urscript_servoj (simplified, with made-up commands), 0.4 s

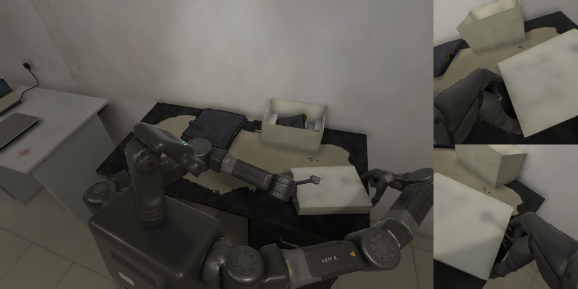R joints 87 52 -60 35 109 -78 -45, 621 -481 45, -14 27 -95, 89 45 0, 72, tips 15 -12 123, 15 106 124, 7 44 74, -10 40 66, -21 39 59. L joints 96 -21 -93 71 44 -93 126, 499 -240 45, 14 -28 -95, -89 -46 0, 71, tips 15 12 123, 15 -104 124, 6 -43 74, -10 -40 66, -22 -39 60. Torso joints 151. Base. Camera -86 -321 870, 59 41 -70, 49 -87 -10
right: servoj([1.5122, 0.9055, -1.0556, 0.6040, 1.8995, -1.3579, -0.7816])
right: rq_move(63)
right: set_thumb([0.015, -0.012, 0.123])
right: set_index([0.015, 0.106, 0.124])
right: set_middle([0.007, 0.044, 0.074])
right: set_ring([-0.010, 0.040, 0.066])
right: set_little([-0.021, 0.039, 0.059])
left: servoj([1.6730, -0.3734, -1.6210, 1.2472, 0.7719, -1.6250, 2.2047])
left: rq_move(67)
left: set_thumb([0.015, 0.012, 0.123])
left: set_index([0.015, -0.104, 0.124])
left: set_middle([0.006, -0.043, 0.074])
left: set_ring([-0.010, -0.040, 0.066])
left: set_little([-0.022, -0.039, 0.060])
set_torso([0.151])
set_base([0.000, 0.000, 0.0000])

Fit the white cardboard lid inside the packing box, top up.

right: servoj([1.5027, 0.9232, -1.0670, 0.6485, 1.9137, -1.3412, -0.7582])
right: set_middle([0.007, 0.044, 0.073])
right: set_ring([-0.010, 0.041, 0.066])
left: servoj([1.6725, -0.3845, -1.6200, 1.2248, 0.7706, -1.6167, 2.1966])
left: set_index([0.015, -0.106, 0.123])
left: set_little([-0.021, -0.039, 0.059])
